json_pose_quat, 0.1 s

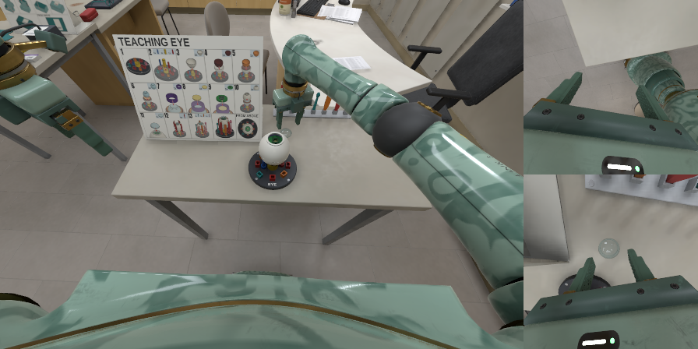R 626 -71 56, 0 -1 -100, 34 -94 1, 58. L 382 360 221, -1 0 -100, -42 -91 1, 96. Base. Camera 158 3 479, 52 2 -86, 4 -100 0
{"right": {"position": [0.626, -0.071, 0.056], "rotation": [0.003, 0.985, 0.175, 0.001], "gripper": 0.058}, "left": {"position": [0.382, 0.360, 0.221], "rotation": [0.003, 0.977, -0.213, -0.004], "gripper": 0.096}, "base": [0.000, 0.000, 0.000]}

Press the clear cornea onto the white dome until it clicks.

{"right": {"position": [0.627, -0.070, 0.041], "rotation": [0.001, 0.985, 0.174, 0.001]}, "left": {"rotation": [0.002, 0.977, -0.213, -0.004]}}
